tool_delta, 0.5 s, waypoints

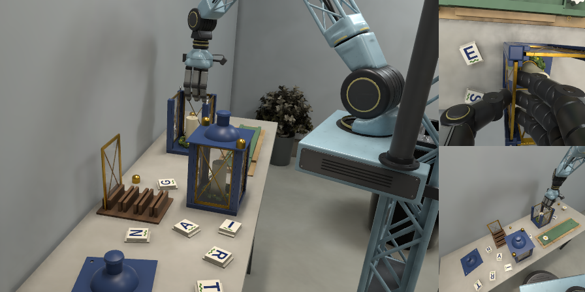R -53 456 1606, -1 99 -10, -19 -10 -98, 0, tips 0 -11 176, 30 10 178, 0 10 177, -30 10 178. Camera 651, 3 38 92, 100 -7 0

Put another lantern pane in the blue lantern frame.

R500500500500500500516t500489500i500510499m500510500r500509500
